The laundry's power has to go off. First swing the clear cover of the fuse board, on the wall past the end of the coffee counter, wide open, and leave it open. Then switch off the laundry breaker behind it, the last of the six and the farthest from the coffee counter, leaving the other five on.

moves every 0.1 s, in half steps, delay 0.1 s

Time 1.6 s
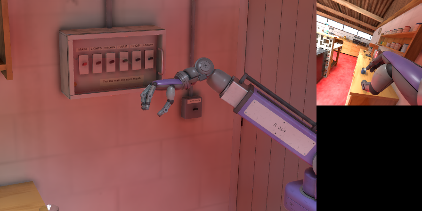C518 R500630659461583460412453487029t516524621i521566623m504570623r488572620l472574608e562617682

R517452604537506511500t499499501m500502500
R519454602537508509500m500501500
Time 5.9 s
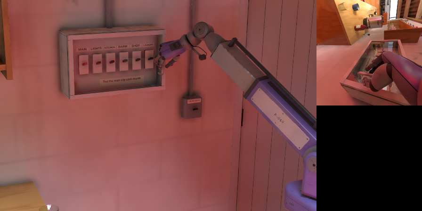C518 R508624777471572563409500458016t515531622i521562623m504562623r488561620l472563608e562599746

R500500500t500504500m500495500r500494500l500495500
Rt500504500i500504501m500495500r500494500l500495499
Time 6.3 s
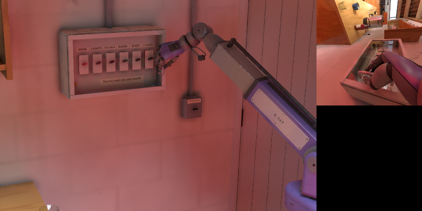C518 R508624778471572563409500458008t515536622i521562623m504556623r488553620l472557607e562599746

Rt500505500i500501500m500496500l500499500
Rt500505500
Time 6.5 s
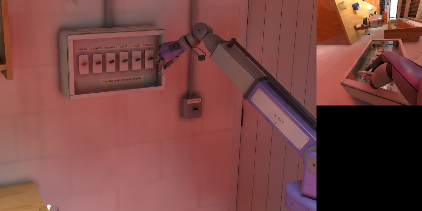C518 R508624778471572563409500459005t515538622i521564623m504553623r488552620l472554607e562599746

Rt500506497i500495499m500499499
Rt502514493i499491498m500496497
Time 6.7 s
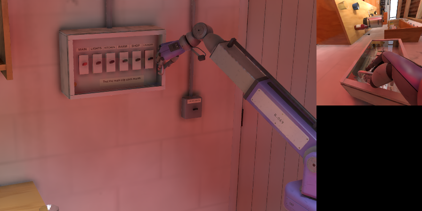C518 R508624778471572563409500459004t515539623i521564623m504553623r488552620l472555607e562599746

Rt502516492i499490498m500495497
Rt502518491i499491497m501495497
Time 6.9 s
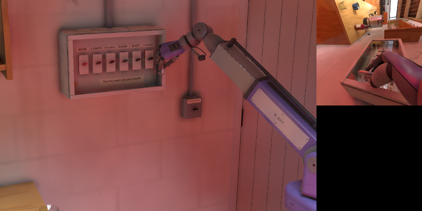C518 R508624778471572563409500459000t515541621i521561622m504552622r488552620l472555607e562599746

Rt503521490i500489497m501495498l501499500
Rt504524487i500487496m501494497l501502500
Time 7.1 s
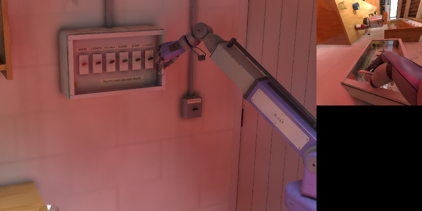C518 R508624778471572563409500459000t515542621i521560622m505551622r488552620l472555607e562599746

Rt504525486i500486496l501498500
Rt505528484i499485495m500493497
R501498492t505530481i499483494m500493496
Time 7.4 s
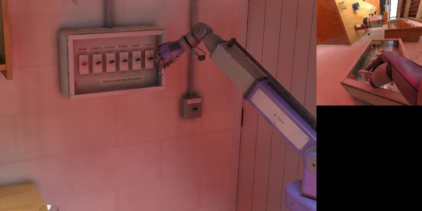C518 R508624778471572563409500459000t515542621i522560622m505550622r488552620l473555607e562599746

R506498482500502500500t505532481i498481493m500491496l500498499
R511498465500506500500r500499500l500498499
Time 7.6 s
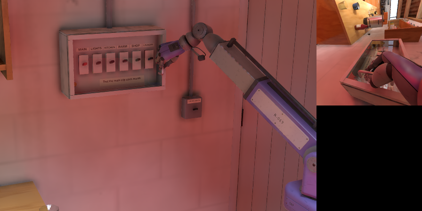C518 R508624778471572563409500459000t515542621i521559622m504550621r488552620l473554607e562599746

R515496443502508500500t506532481m501492497
R517496419502510502500l500505501
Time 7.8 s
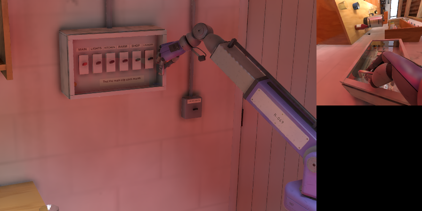C518 R509625774473572564408501461000t514543621i517559622m503550622r488552620l473552606e563600739

R517496399500514502500
R514498391500516500500t504525484i503482493m500493496r500499500l500506501
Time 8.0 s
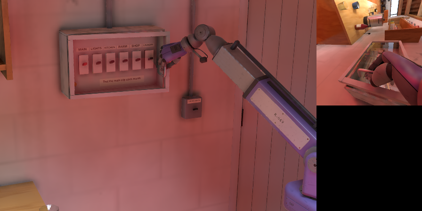C518 R511624766475572565407500464000t516548619i517557621m505548621r488551620l473555607e565600729

R510498386500516500500m500493496
R505498384500516500500t503524485
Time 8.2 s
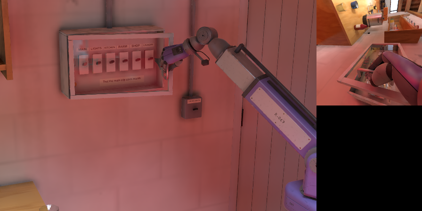C518 R513624755479571567405500470000t516549619i522557622m504545620r488551620l473558607e565601718

R499502383498516500500i496482493
R493502385498516500500t502521487i495482493l500501500
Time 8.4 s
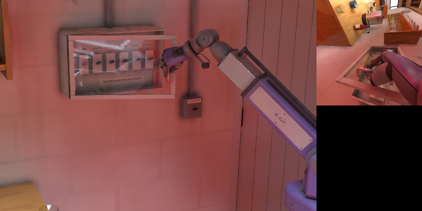C518 R513624743483571568403500476000t516550618i525557622m504543619r488548619l473559607e565601706

R486500388500516500500
R478500390500514498500t503519489i498479492
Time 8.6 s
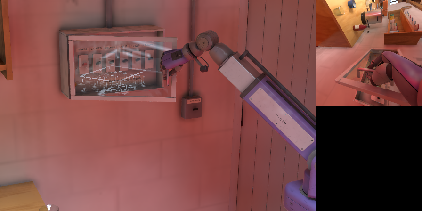C518 R512624731487572568402499482000t516551618i523558622m504543619r488550620l473560607e562602695

R472500389500514498500t503520489i496478491m501496499r500498500l500501500
R466502390500516500500i495477491m501495499
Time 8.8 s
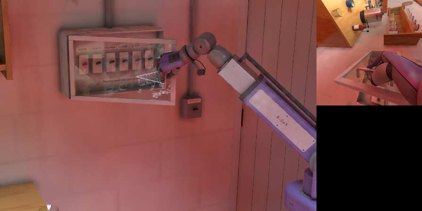C518 R509624720491572569401500487000t516552618i524558622m504543619r488550620l473560607e559601684

R460502392500516500500m501495498l500501500
R453500395498514500500t505525483i499478492
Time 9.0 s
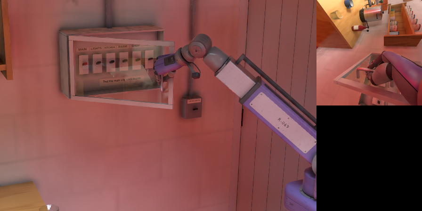C518 R505624709495571570400499493000t516551619i522559622m505543620r488548620l473561607e553601673

R449500399498514498500
R443500402500514498500l500501500
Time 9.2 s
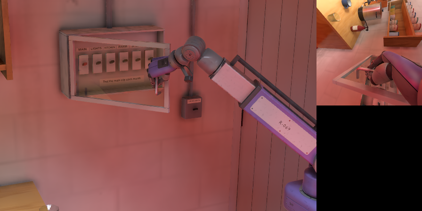C518 R500624699499572570400500499000t516552618i520559622m505542620r488548620l473561607e546600664

R438500406500514500500i501477491
R439500416500514500500i501477491
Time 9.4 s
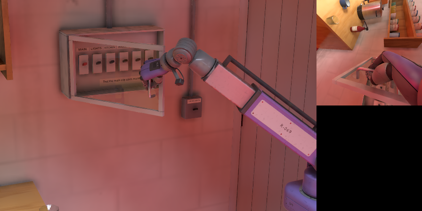C518 R493624689503572570400500505000t516552618i518559622m505542619r488548620l473561607e538600655

R446500431500510500500l500501500
R459500448500508500500t502513493i500487496m500498499
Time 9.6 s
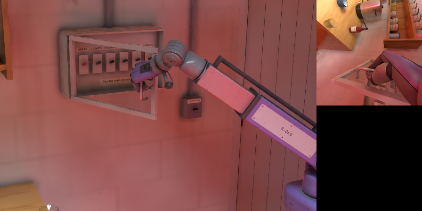C518 R487624681507572569400500510000t516553618i521560622m505543620r488548620l473562607e531599648

R473500463t500499501i498498500m500499500l500499500
R486500477500502500500i498500500m500500499r500501500l499500500
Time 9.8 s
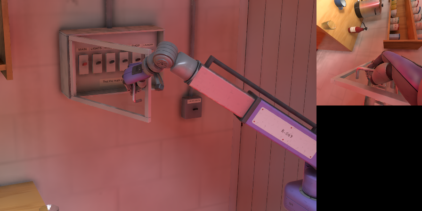C518 R483624677509572569401500513000t516553618i521561622m505543620r488548620l473562607e527599644

Rt499498500i499499500m500501500l500501500
R505500494500498500500i499499500r500502500l500502500
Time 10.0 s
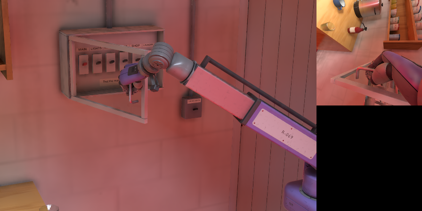C518 R481624675510572569401500514000t517551619i520563623m505544620r488548620l472562607e525599643

Rt499498500m500500499r500502500l500502500
Rt498493501i499502500m500505500r500506501l500505500
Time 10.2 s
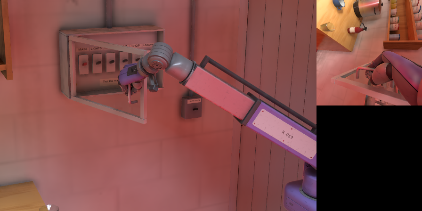C518 R481624675509572569401500514000t517551618i519564623m505545620r488549620l473563607e526599643

Rt498485502i500507499m500516501r500509500l500508500
Rt498480504i501513500m500522502r500515500l501509500
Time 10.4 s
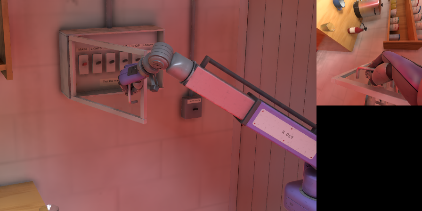C518 R481624675509572569401500514000t517549618i519567623m505547620r488553620l472566607e526599643

R502500500t498479503i501514498m500526501r500515499l500512499
Ri502507500m499513501r500511500l500508499
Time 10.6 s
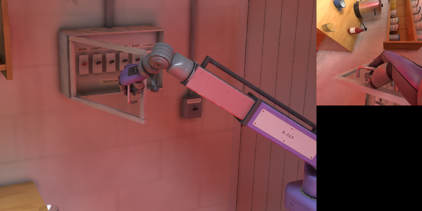C518 R482624674509572569401500513018t516536621i519574623m505563622r488562620l473572607e526599643

Ri501499500m499504501r500506500
Rt500496501i501495501m499498501l500500501
